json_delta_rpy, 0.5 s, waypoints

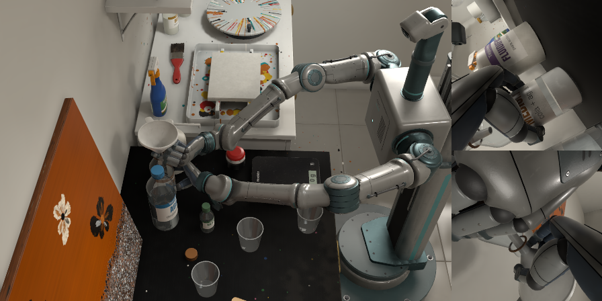R 830 110 181, 92 -18 34, 20 98 -1, 12, tips 16 25 120, 16 70 123, 6 34 82, -8 30 75, -17 31 66. L 829 110 40, 98 0 -20, 0 100 -1, 62, tips 15 -8 122, 21 -85 123, 4 -84 123, -13 -85 119, -28 -92 103. Camera 706 1217 1448, -4 -65 -76, -100 9 -2

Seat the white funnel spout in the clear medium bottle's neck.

{"right": {"position": {"x": -46.0, "y": 8.5, "z": 5.9}, "grip": 0.34, "thumb": {"thumb_x": -0.4, "thumb_y": -13.4, "thumb_z": 1.1}, "index": {"index_x": -0.5, "index_y": 14.6, "index_z": -0.2}, "middle": {"middle_x": 0.1, "middle_y": 1.4, "middle_z": 3.6}, "ring": {"ring_x": -1.1, "ring_y": 0.5, "ring_z": 2.2}, "little": {"little_x": -0.3, "little_y": 1.1, "little_z": 2.5}}, "left": {"position": {"x": 0.1, "y": -0.1, "z": -1.3}, "rotation": {"roll": -0.2, "pitch": 0.0, "yaw": 0.0}, "grip": 0.85, "thumb": {"thumb_x": 0.0, "thumb_y": 11.9, "thumb_z": -0.4}, "index": {"index_x": 0.1, "index_y": -11.4, "index_z": -2.2}, "middle": {"middle_x": -0.1, "middle_y": -12.2, "middle_z": -0.5}, "ring": {"ring_x": -0.1, "ring_y": -10.8, "ring_z": 0.0}, "little": {"little_x": 0.0, "little_y": -6.6, "little_z": -3.2}}}
